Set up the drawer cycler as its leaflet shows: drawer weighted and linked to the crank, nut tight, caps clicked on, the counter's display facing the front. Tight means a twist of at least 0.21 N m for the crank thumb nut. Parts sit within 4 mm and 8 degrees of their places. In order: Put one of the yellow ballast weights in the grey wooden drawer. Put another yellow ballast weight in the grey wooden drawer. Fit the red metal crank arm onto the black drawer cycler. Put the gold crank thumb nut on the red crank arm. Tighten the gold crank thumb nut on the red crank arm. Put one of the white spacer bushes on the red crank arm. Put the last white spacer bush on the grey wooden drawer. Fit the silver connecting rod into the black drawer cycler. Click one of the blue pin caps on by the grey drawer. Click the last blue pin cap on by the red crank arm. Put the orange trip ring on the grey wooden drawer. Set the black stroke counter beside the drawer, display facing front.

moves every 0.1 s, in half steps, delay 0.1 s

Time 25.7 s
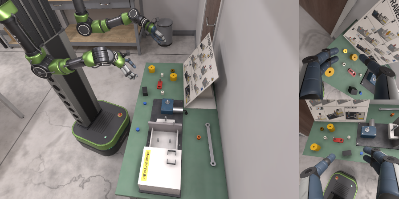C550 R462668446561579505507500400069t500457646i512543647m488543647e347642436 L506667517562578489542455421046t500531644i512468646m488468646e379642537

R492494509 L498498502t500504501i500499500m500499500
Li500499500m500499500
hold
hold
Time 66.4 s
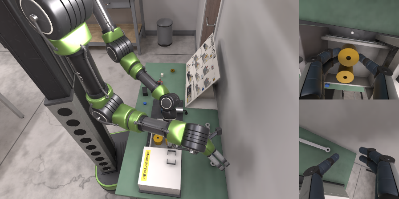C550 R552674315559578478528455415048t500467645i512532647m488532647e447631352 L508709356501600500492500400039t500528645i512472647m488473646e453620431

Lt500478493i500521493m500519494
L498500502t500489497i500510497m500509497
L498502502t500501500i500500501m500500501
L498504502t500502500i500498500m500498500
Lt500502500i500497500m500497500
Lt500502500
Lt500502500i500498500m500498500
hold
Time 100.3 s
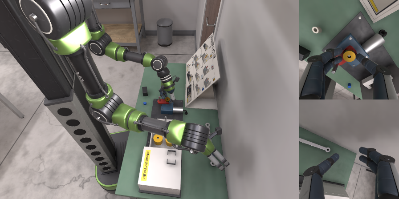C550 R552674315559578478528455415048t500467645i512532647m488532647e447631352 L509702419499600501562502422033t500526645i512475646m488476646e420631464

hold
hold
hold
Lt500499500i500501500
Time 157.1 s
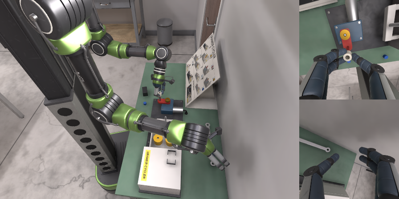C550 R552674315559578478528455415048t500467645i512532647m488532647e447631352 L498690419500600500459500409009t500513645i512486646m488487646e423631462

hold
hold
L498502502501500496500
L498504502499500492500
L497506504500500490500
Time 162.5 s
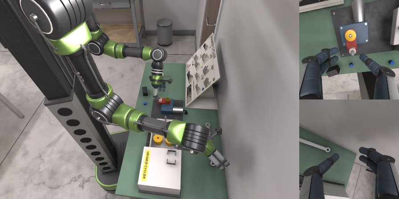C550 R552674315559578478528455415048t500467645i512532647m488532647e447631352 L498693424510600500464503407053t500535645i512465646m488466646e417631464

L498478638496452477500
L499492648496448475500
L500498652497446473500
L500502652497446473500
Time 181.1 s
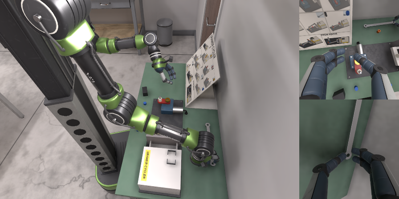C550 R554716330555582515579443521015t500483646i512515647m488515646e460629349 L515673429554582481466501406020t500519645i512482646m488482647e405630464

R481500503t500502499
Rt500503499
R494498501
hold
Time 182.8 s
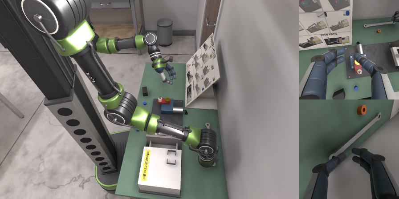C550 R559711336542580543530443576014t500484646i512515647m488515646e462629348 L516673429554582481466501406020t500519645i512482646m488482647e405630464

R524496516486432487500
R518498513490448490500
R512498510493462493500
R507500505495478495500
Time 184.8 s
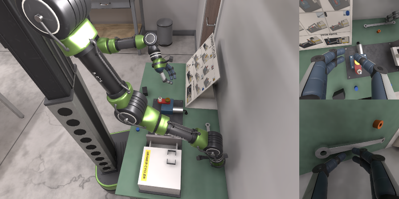C550 R563718340524582552484450585014t500484646i512515647m488515646e472626346 L515673429554582481466501406020t500519645i512482646m488482647e405630464

R473498503
R469498505
R467498504
R465500504
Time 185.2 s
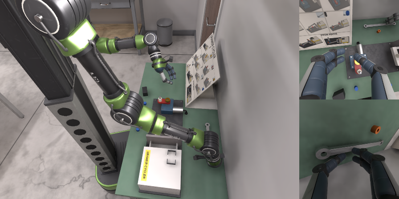C550 R559718341524582552484450585014t500484646i512515647m488515646e468628347 L515673429554582481466501406020t500519645i512482646m488482647e405630464

R469498503
R473500503
R479498502
R484500501
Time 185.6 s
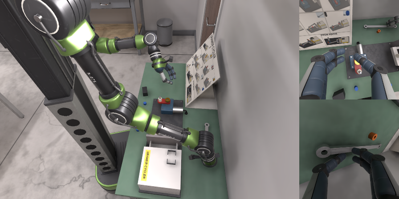C550 R555718341524582552484450585014t500484646i512515647m488515646e463629349 L515673429554582481466501406020t500519645i512482646m488482647e405630464

hold
hold
hold
hold
R497478504496496497500t500490500i500509500m500509500
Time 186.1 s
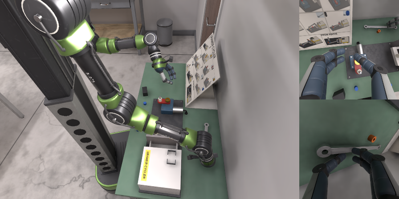C550 R553718341524582552484450585013t500484645i512515647m488515646e461629349 L515673429554582481466501406020t500519645i512482646m488482647e405630464

R499460506491490494500t500479499i500517500m500517500
R500452512480476488500t500479499i500518500m500518500
R499458518469464482500t500489500
R499468526457452476500
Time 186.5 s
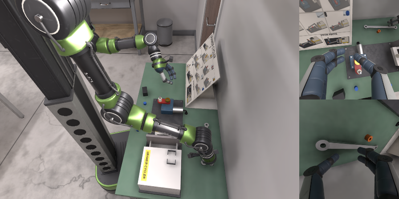C550 R554713342523584548476457587049t500465645i512531647m488531647e458630350 L515673429554582481466501406020t500519645i512482646m488482647e405630464

R499476530450444471500
R499480530447440468500t500501500
R499482530445436468500
R499484530445436468500
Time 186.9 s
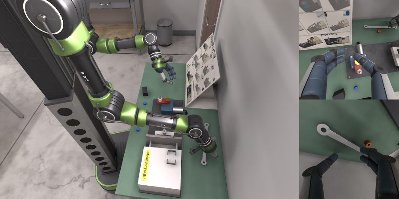C550 R554709346524592531445486582053t500464645i512534647m488534646e449631353 L515673429554582481466501406020t500519645i512482646m488482647e405630464

R498484532445436468500
R497484530447438468500
R497486530449440469500
R497488526454446472500
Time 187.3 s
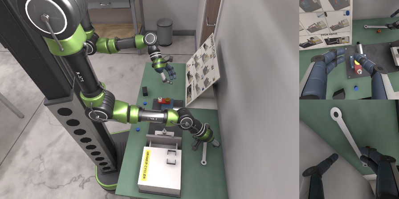C550 R554707350533594512420520557053t500464645i512534647m488534646e440631354 L515673429554582481466501406020t500519645i512482646m488482647e405630464

R496492524462454475500
R497496518471466481500
R498500514478476486500
R499504508487486492500
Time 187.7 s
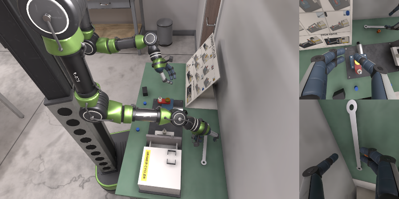C550 R554706354543590502414540530053t500464645i512534647m488534646e435631354 L515673429554582481466501406020t500519645i512482646m488482647e405630464

hold
R498504502
R498504500
hold
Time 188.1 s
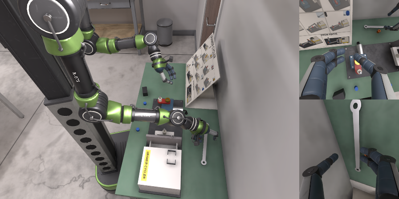C550 R554706354545589500413544524053t500464645i512534647m488534646e434631354 L515673429554582481466501406020t500519645i512482646m488482647e405630464

hold
hold
hold
R498506500500500512500t500505500i500495500m500495500
R500516500499500526500
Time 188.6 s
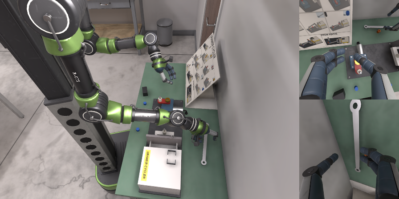C550 R554707354545589500413544524053t500464645i512534647m488534646e434631354 L515673429554582481466501406020t500519645i512482646m488482647e405630464

R502526500501500541500t500505500i500495500m500495500
R504534503501500551500t500505500i500495500m500495500
R503536505501500553500t500505500i500495500m500495500
R501536504499500551500t500505500i500495500m500495500
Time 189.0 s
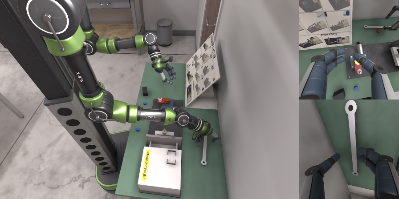C550 R554711354529596500407528525042t500470645i512529647m488529646e441631354 L515673429554582481466501406020t500519645i512482646m488482647e405630464

R499534504501500541500t500505500i500495500m500495500
R500534502501500531500t500505500i500495500m500495500
R498528502501500518500t500505500i500495500m500495500
R498520500500500510500t500505500i500495500m500495500
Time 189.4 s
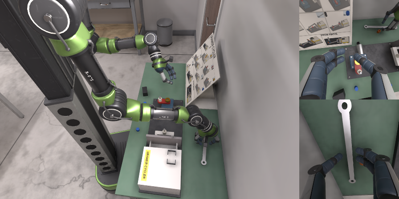C550 R554717355504600500403504525029t500476645i512523647m488523646e454631355 L516673429554582481466501406020t500519645i512482646m488482647e405630464

R498510500t500505500i500495500m500495500
Rt500505500i500495500m500495500
Rt500505500i500495500m500495500
Rt500505500i500495500m500495500
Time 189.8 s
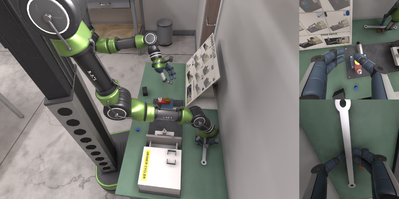C550 R554720355500600500403500525018t500482645i512517647m488517646e457630355 L515673429554582481466501406020t500519645i512482646m488482647e405630464

Rt500499500i500495500m500495500
Rt500503499i500497499m500498499
Rt500510496i500493497m500494497
Rt500516493i500490495m500490495
R498500500t500516492i500489495m500489495
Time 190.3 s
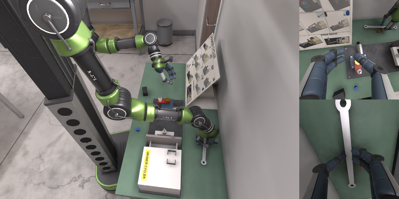C550 R554720355500600500403500525012t500485645i512514647m488514646e457630355 L515673429554582481466501406020t500519645i512482646m488482647e405630464

Rt500516493i500488495
R498490500t500515494m500488496
R498474500t500514494
R498450500
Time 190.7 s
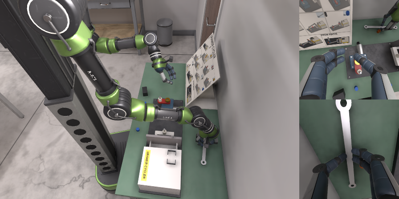C550 R554719354500600500403500525011t500486644i512514646m488514646e457630355 L515673429554582481466501406020t500519645i512482646m488482647e405630464

R498426502
R498398502
R498374502
R486360510500498500500
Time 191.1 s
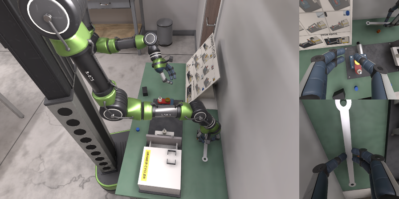C550 R554707354500600500403500525011t500486644i512514646m488514647e454631355 L515673429554582481466501406020t500519645i512482646m488482647e405630464

R466358522500494500500
R434384543500488500500
R404422562500484502500
R381460579500480502500
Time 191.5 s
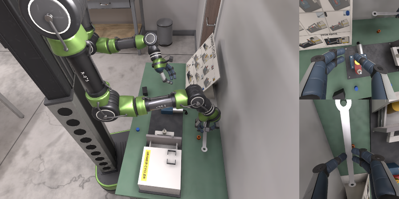C550 R548687359501600500402501522011t500486644i512514646m488514647e446631355 L516674429554582481466501406020t500519645i512482646m488482647e405630464

R367484586500478502500
R363494590500476500500
R361498589502476500500
R363500588502478500500
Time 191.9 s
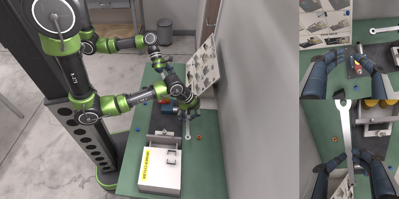C550 R528683372501600499400501510011t500486644i512514646m488514647e429630351 L515673429554582481466501406020t500519645i512482646m488482647e405630464

R367504584502478502500
R379512576502480502500
R399524566502482502500
R425534548
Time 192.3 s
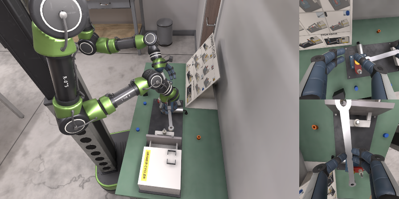C550 R508684385500600499400500498011t500486644i512514646m488514647e418627340 L515673429554582481466501406020t500519645i512482646m488482647e405630464

R454540531502492500500
R475536516
R489526506m500487494
R495514503
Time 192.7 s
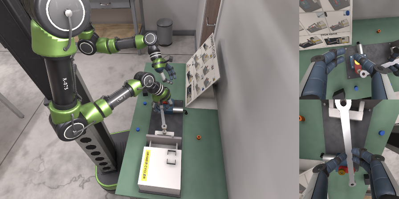C550 R500690390500600500400500494011t500486644i512514646m488514647e417625333 L515673429554582481466501406020t500519645i512482646m488482647e405630464

R498508502
hold
R498502500
hold
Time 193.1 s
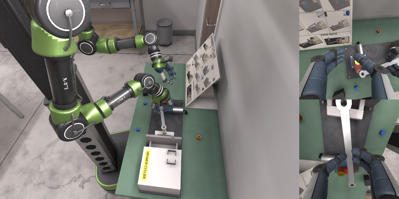C550 R500692390500600500400500493010t500486644i512514646m488514646e418625333 L515673429554582481466501406020t500519645i512482646m488482647e405630464

hold
R500500500499500504500
R502502500498498510500
R504506503498498512500
R504508501
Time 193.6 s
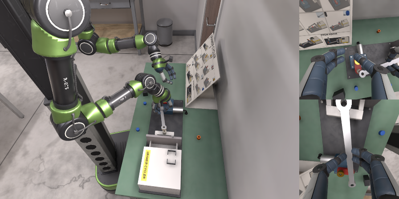C550 R500692390497600500400497493010t500486644i512514646m488514646e418626334 L515673429554582481466501406020t500519645i512482646m488482647e405630464

R500512500
R498512500
R498512500
R498512500
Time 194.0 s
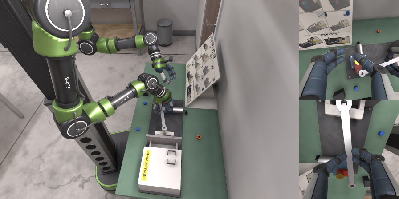C550 R500694390494600499400494493010t500486644i512514646m488513646e419627336 L515673429554582481466501406020t500519645i512482646m488482647e405630464

R498512500
R498512502
R500514502
R500514502t500513495i500487495
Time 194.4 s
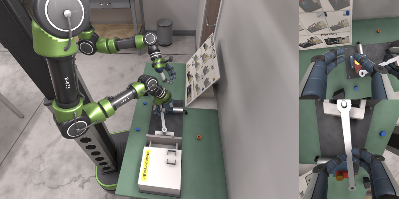C550 R500696390495600499400495493010t500486644i512514646m488513646e419627336 L515673429554582481466501406020t500519645i512482646m488482647e405630464

R500514502
R498516502
R500498500
hold
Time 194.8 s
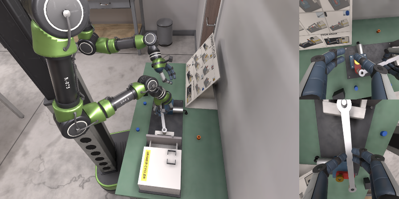C550 R500697390495600499400495493010t500486644i512514646m488514645e420627336 L515673429554582481466501406020t500519645i512482646m488482647e405630464

R500498500
hold
hold
hold
hold
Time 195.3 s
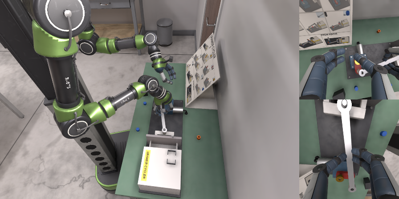C550 R500697390494600499400494493011t500486645i512514646m488513646e419627336 L515673429554582481466501406020t500519645i512482646m488482647e405630464

R498502502
R498504502
R498506502
R498510500
R498512500
R498514500
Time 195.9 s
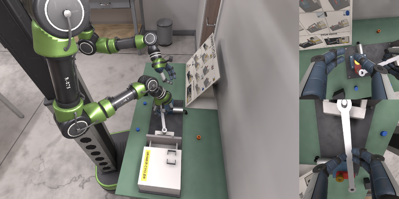C550 R500697390495600499400495493010t500486645i512514646m488513645e420627336 L515673429554582481466501406020t500519645i512482646m488482647e405630464

hold
R498514500
hold
hold
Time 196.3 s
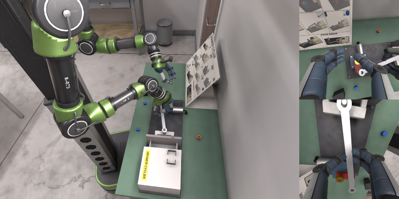C550 R500697390495600499400495492010t500486644i512513646m488513645e420627336 L515673429554582481466501406020t500519645i512482646m488482647e405630464

R500498500
R498498500
hold
hold
Rm500489496
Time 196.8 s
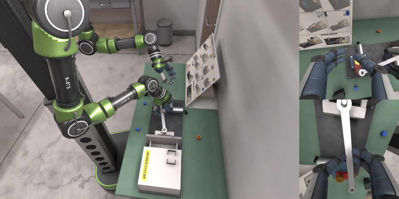C550 R500697390495600499400495493011t500486645i512513646m488513645e420627336 L515673429554582481466501406020t500519645i512482646m488482647e405630464

hold
hold
R498498502
R498496502498500500500
R498494502496500497500
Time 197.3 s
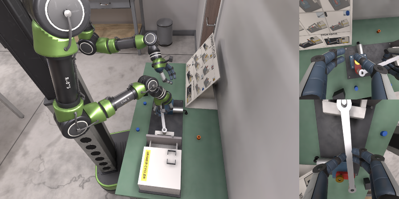C550 R500697390495600499400494493011t500486645i512514646m488513646e420627336 L515673429554582481466501406020t500519645i512482646m488482647e405630464

R498492502
R498490502496500497500
hold
hold
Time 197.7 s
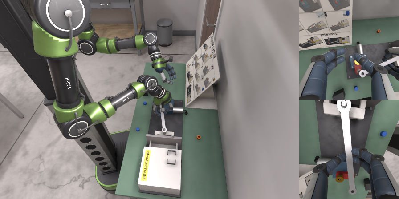C550 R500696390496600497400496493011t500486645i512514646m488514646e420627336 L515673429554582481466501406020t500519645i512482646m488482647e405630464

R498496502
hold
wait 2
R500498502498500500500
R500500502
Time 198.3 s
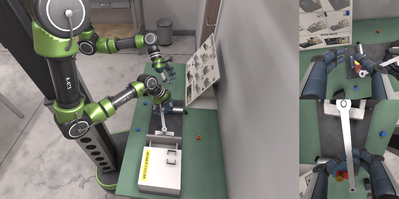C550 R500696391496600497400496493011t500486645i512514646m488514646e420627335 L515673429554582481466501406020t500519645i512482646m488482647e405630464

R500502502496500499500
R500504502
R500506502496500499500
R500508502494500499500
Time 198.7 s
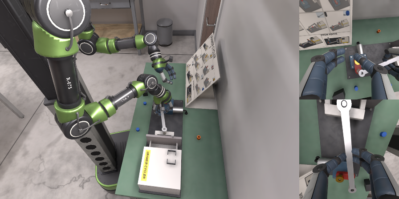C550 R500696391496600495400496493011t500486645i512514646m488514646e421627336 L515673429554582481466501406020t500519645i512482646m488482647e405630464

R500510502
R500512502494500499500
R500512502494500499500i500486494
R498512502494500499500
